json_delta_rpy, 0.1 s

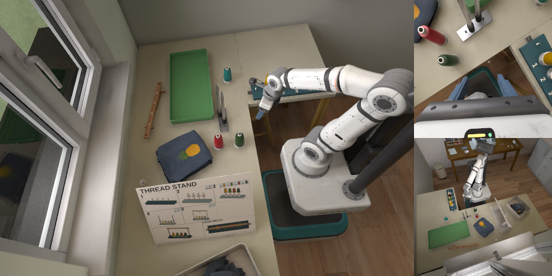R 256 -196 945, 21 -12 -97, -47 -88 1, 66. Base. Camera 439 497 1907, 6 -52 -85, -99 7 -11

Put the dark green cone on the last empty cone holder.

{"arm": {"position": {"x": 17.4, "y": 14.9, "z": -1.5}, "rotation": {"roll": -0.3, "pitch": 0.0, "yaw": 1.1}}}
